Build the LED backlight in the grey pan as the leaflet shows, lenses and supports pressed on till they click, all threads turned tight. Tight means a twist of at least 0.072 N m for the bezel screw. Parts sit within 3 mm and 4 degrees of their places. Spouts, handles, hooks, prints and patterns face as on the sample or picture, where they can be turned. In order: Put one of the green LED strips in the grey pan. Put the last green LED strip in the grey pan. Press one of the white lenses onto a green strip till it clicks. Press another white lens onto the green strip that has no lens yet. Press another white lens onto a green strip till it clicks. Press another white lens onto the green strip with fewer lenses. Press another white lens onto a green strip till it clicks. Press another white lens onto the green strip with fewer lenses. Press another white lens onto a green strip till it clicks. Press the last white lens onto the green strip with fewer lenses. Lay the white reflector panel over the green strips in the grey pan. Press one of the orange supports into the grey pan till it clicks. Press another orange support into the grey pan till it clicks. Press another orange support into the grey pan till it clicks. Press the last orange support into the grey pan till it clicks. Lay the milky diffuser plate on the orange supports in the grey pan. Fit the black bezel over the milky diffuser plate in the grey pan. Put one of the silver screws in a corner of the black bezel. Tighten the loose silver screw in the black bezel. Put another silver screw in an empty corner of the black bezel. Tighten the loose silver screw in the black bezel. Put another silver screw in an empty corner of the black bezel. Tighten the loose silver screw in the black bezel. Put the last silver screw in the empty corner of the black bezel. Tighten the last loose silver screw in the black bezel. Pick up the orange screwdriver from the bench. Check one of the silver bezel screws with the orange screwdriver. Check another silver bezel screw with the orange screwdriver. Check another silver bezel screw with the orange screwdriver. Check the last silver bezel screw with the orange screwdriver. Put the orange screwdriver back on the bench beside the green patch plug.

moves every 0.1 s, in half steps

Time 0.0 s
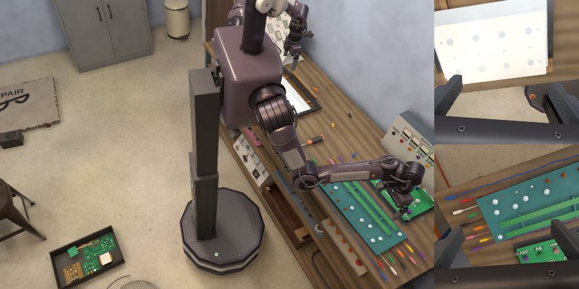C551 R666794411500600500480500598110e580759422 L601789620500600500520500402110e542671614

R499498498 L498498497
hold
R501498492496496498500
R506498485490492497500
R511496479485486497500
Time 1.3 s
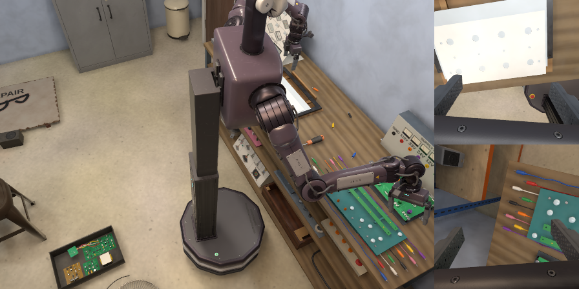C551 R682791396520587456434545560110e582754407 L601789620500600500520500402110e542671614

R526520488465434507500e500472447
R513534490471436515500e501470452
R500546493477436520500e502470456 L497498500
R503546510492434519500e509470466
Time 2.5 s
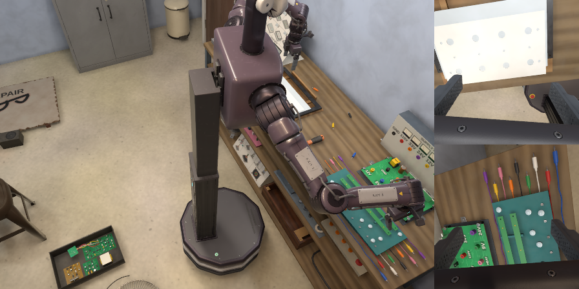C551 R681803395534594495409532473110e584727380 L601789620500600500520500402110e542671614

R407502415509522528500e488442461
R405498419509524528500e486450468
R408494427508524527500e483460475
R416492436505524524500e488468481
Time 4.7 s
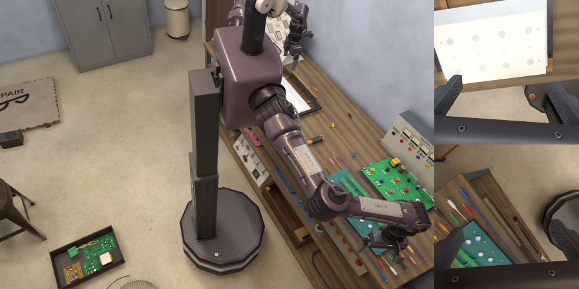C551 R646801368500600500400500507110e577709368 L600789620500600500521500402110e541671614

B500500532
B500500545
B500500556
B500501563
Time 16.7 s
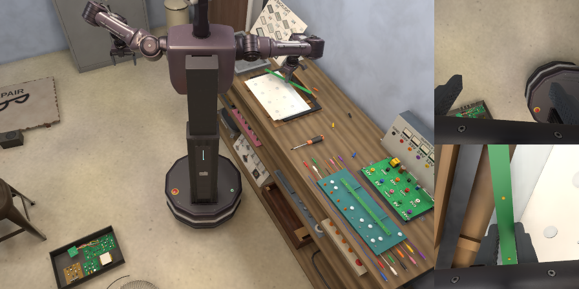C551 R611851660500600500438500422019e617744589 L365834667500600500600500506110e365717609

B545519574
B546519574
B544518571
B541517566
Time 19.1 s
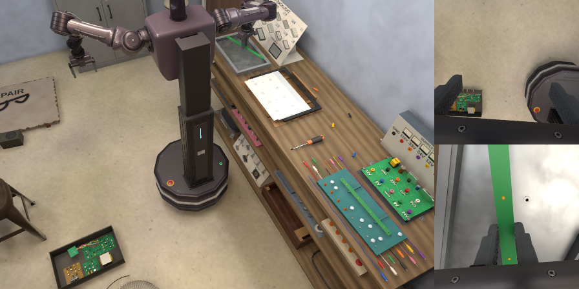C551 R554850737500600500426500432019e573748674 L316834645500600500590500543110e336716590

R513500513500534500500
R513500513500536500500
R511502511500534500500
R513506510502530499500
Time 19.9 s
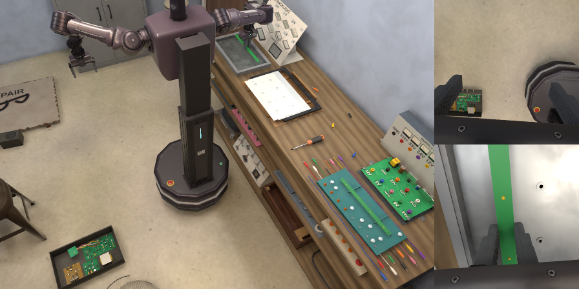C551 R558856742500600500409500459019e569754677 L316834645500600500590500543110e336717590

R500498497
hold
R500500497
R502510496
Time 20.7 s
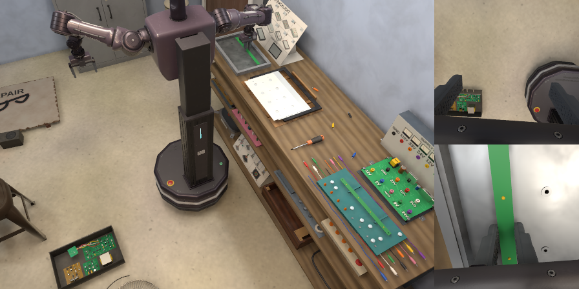C551 R559861742500600498409500459019e568757677 L316834645500600500590500543110e336716590

R500512497
R500508497
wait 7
R500498497500500500511
hold
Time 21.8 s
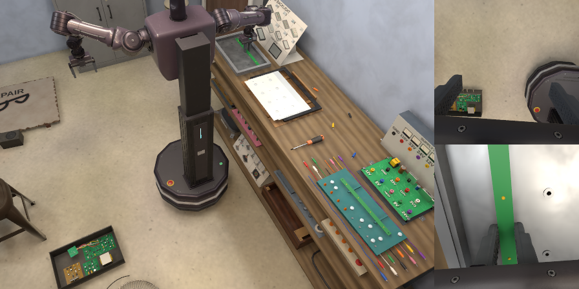C551 R559863742500600499409500459019e567758678 L316834645500600500590500543110e336716590

hold
hold
hold
R500498497
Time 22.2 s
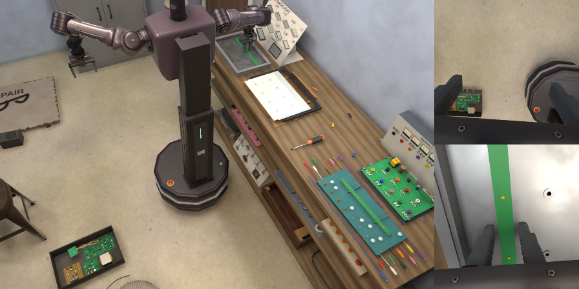C551 R559863742500600498409500459030e567758678 L316834645500600500590500543110e336716590

R500488497
R500468497
R505456496500496500500
R511454494500488500500
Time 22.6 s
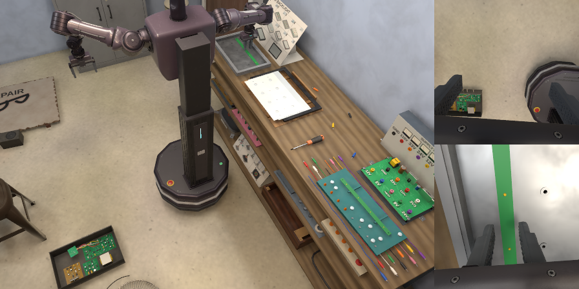C551 R560856741501600498410500457030e569755677 L316834645500600500590500543110e336716590

R515464493500480500503
R516480495501472502500
R516492495501468502500
R519494495500466500500
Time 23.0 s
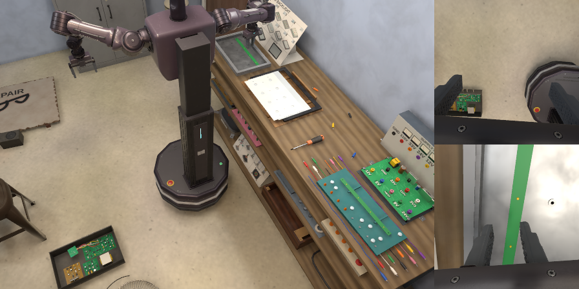C551 R564852741500600499421500439033e571751675 L316834645500600500590500543110e336717590

R520496493500466500500
R521496491500466500500
R521496491500466500500
R522496493501466502500
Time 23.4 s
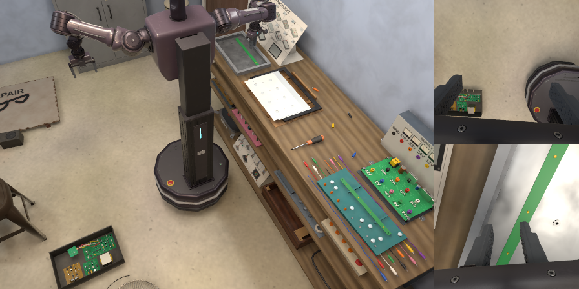C551 R568852740500600499440499420033e572749674 L316834645500600500590500543110e336716590

R521496494501466502500
R521496494502468499500
R518496494502472499500
R512496493500478500500
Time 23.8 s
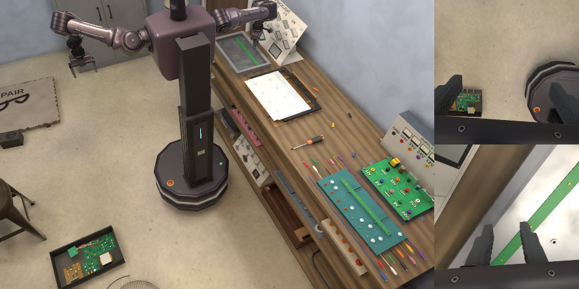C551 R572851739500600500460500408033e573747673 L316834645500600500590500543110e336716590

R506496495500488500500
R502498499500496500500
hold
R499498498
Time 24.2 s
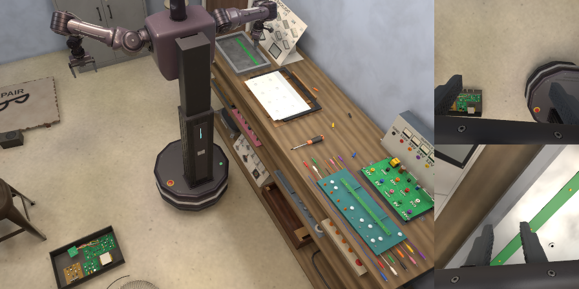C551 R573851739500600499463500407033e573747673 L316834645500600500590500543110e336716590

hold
B498499498
B493497492
B485495482
B477492473
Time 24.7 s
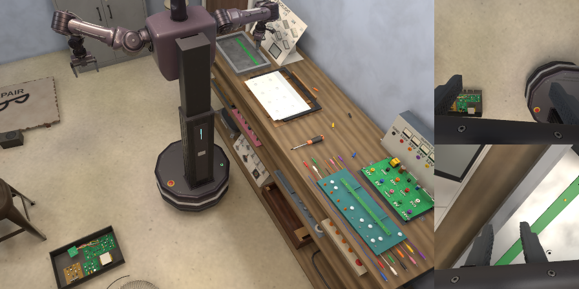C551 R578851734501600499461499408033e577747668 L319835647500600500591500540110e338716590

B470490465
B463488457
B457486449
B451484442
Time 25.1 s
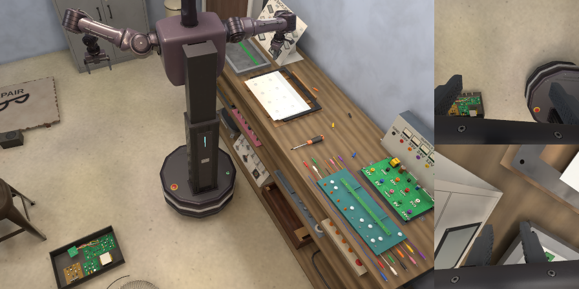C551 R607851705500600499449499414033e597747640 L339834653500600500596500528110e350716594

B446483437
B442482432
B438482427
B436481424
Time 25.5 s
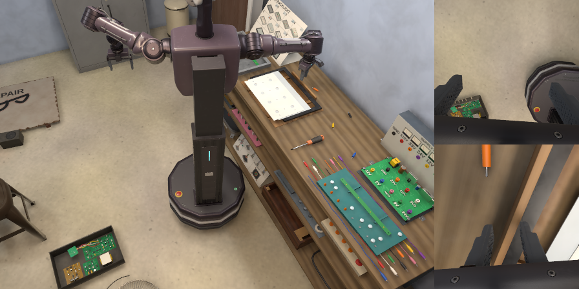C551 R644851653500600499432499426033e621747592 L371834658500600500600500508110e369716598

B434480423
B433480421
B433481421
B434481423
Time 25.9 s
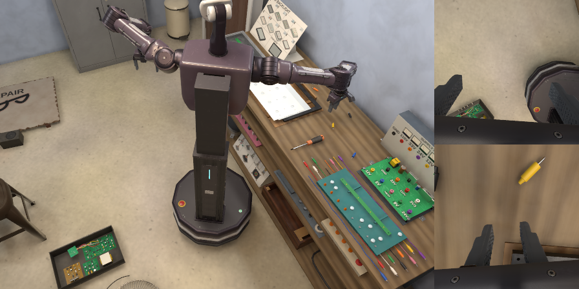C551 R673851585500600499417499445033e635747531 L408834655500600500599500484110e393716598

B436481426
B440482428
B444483433
B448484438
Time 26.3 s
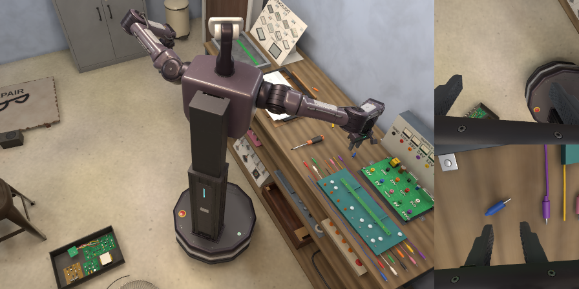C551 R683851517500600500407500464033e635747474 L441834644500600500593500462110e413717592

B453485444
B459486451
B465488459
B472490467
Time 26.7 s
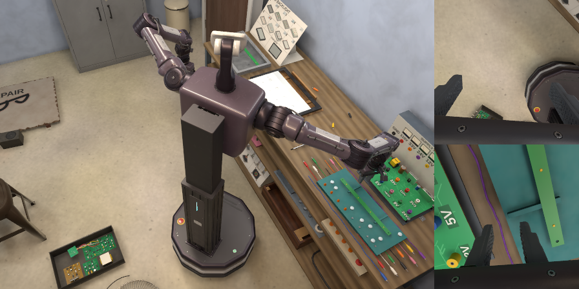C551 R682851470500600500402500479033e627747434 L462834632500600500586500448110e427717586

B480493475
B487496485
B495498494
hold
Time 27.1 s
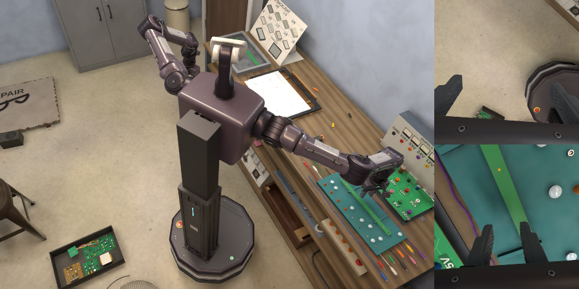C551 R680851454500600500401500484033e623747421 L468834628500600500583500444110e431717583

hold
hold
hold
hold
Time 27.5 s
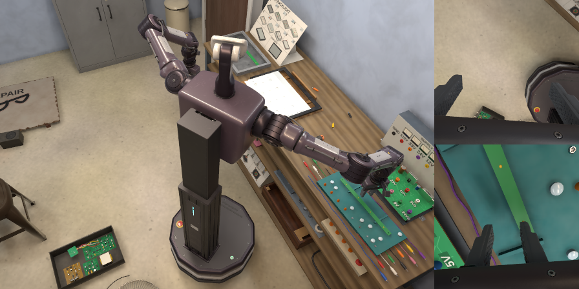C551 R680851455500600499401500484033e624747422 L468834628500600500583500444110e431716583

L498498497
hold
hold
hold
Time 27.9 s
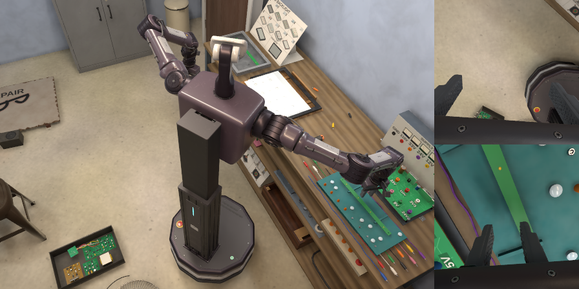C551 R680851455500600499401500484033e624747422 L468834628500600500583500444110e431717583

R497498492500494500500
R496498485500488500500
R496498478502480499500
R495498474502474499500
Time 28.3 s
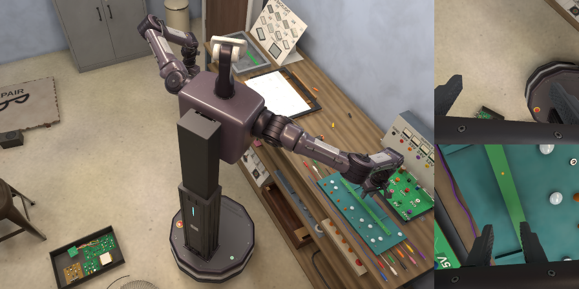C551 R680851452500600500403500476033e623745420 L468834628500600500583500444110e431716583

R494498469500472500500
R495496471500474500500
R496498478500480500500
R496498485500486500500
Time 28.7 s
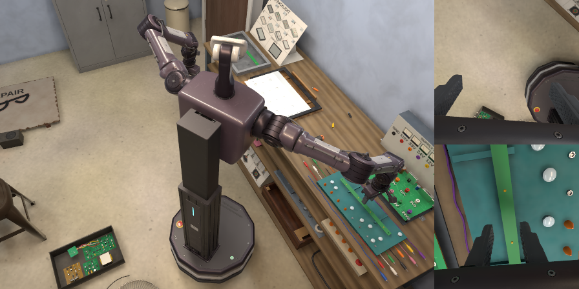C551 R679851447500600500409500458033e622742418 L468834628500600500583500444110e431716583

R497498492
R498498497500498500500
hold
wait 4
R498498501
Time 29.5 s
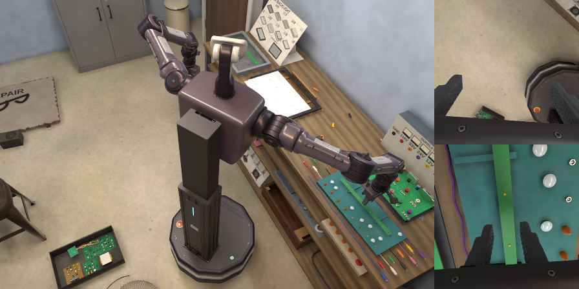C551 R679851446500600500411500455033e622742418 L468834628500600500583500444110e431716583

hold
R497498500
hold
hold
R496510498
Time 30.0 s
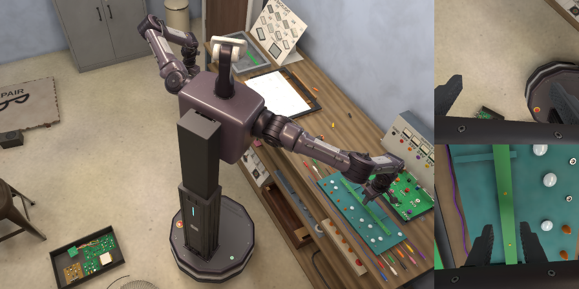C551 R679851446500600500411500455033e622742418 L468834628500600500583500444110e431716583

R494524499
R494530499
R497526500
R496522501502500499500
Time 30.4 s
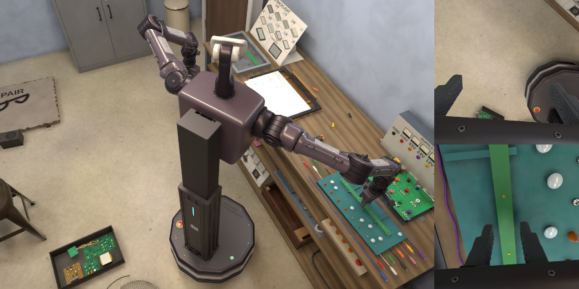C551 R679858446500600500411500455033e623745420 L468834628500600500583500444110e431716583

R497518500
hold
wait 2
R497498500500500500476
hold
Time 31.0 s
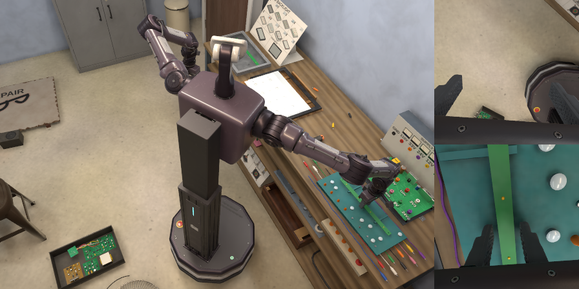C551 R678860446500600500411500455033e623747420 L468834628500600500583500444110e431716583

hold
R499498498
hold
hold
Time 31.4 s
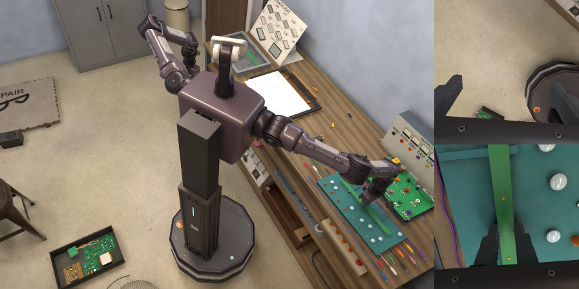C551 R679860446500600500411500455019e623747420 L468834628500600500583500444110e431716583

R497486500
R497466500
R490454500499506498500
R474458502500516500500
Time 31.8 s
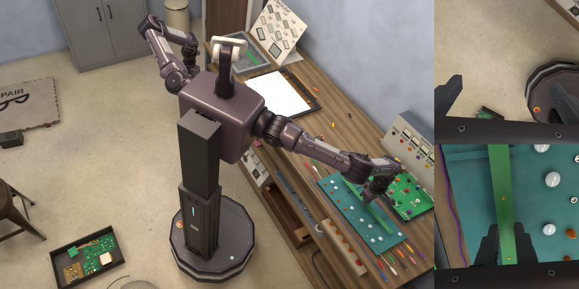C551 R678854446500600500410500456019e622742418 L468834628500600500583500444110e431716583

R459470506500524500500
R450486508500532500500
R446496509500536500500
R446500509501536502500
